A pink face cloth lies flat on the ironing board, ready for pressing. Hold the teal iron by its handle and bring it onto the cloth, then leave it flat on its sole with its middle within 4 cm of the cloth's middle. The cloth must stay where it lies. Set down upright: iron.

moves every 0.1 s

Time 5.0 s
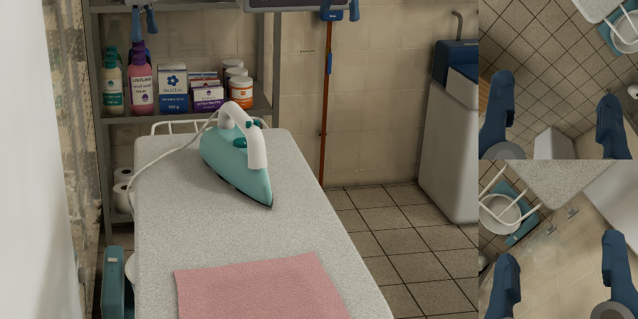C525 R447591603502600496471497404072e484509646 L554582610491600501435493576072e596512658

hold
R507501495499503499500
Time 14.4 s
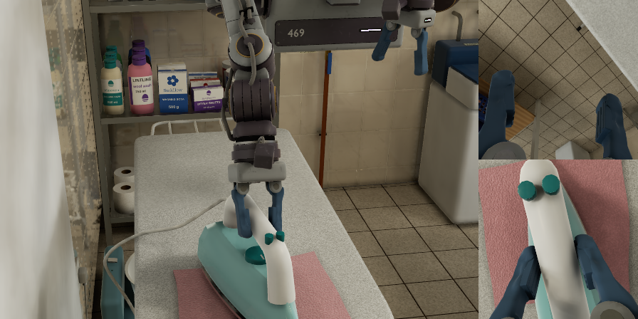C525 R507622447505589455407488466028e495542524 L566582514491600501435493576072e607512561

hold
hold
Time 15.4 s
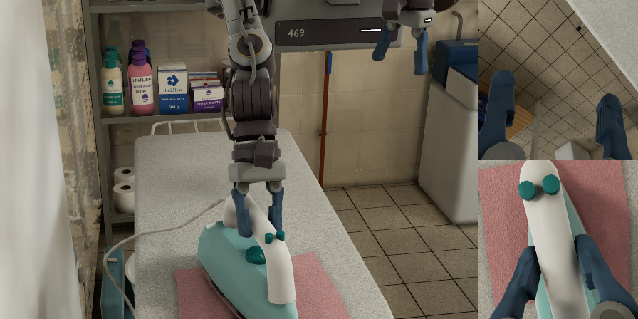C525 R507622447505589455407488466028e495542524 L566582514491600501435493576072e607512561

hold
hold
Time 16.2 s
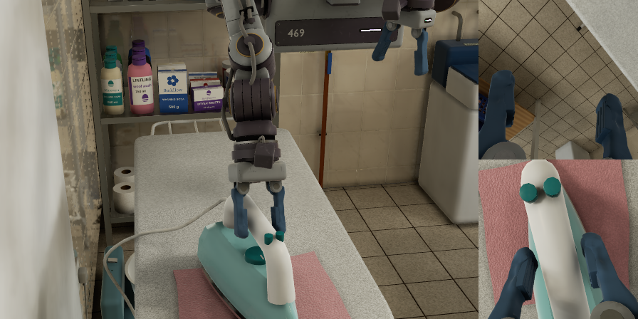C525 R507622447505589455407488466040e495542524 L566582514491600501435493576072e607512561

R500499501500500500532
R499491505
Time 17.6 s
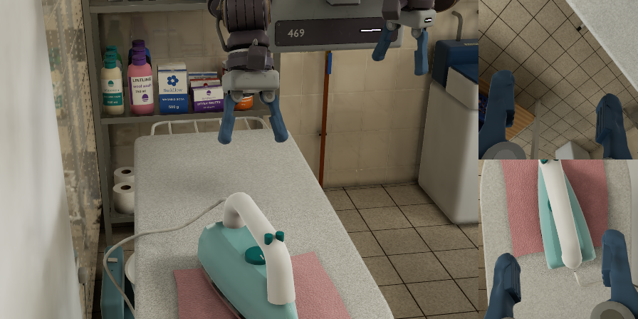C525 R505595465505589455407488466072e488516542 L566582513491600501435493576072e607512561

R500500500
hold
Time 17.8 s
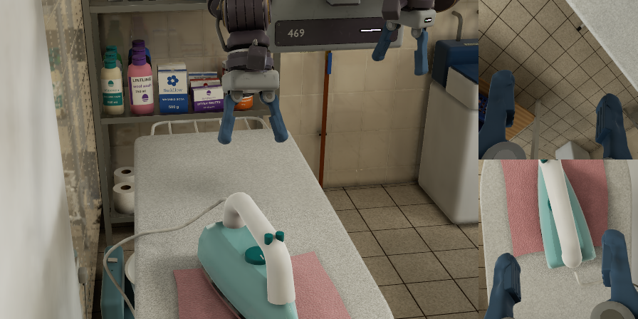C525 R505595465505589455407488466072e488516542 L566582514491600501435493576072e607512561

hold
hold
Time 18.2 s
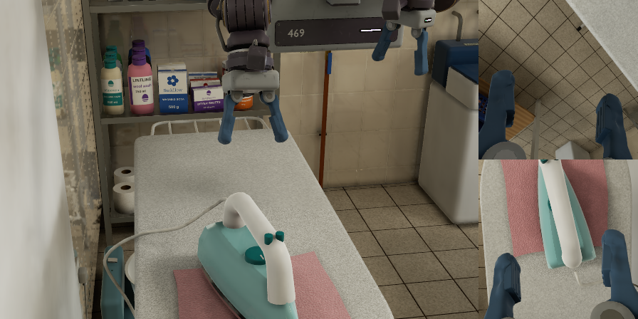C525 R505595465505589455407488466072e488516542 L566582514491600501435493576072e607512561

hold
hold
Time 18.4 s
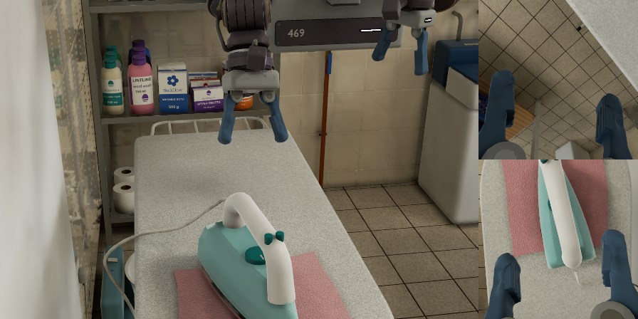C525 R505595465505589455407488466072e488516542 L566582513491600501435493576072e607512561

hold
hold
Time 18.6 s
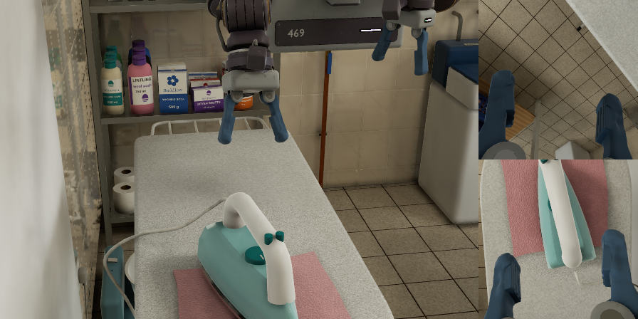C525 R505595465505589455407488466072e488516542 L566582513491600501435493576072e607512561

hold
hold
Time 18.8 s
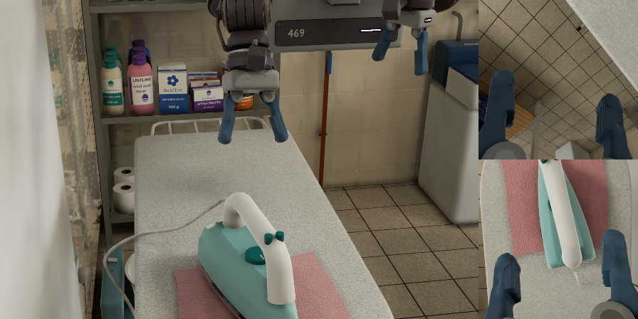C525 R505595465505589455407488466072e488516542 L566582513491600501435493576072e607512561

done
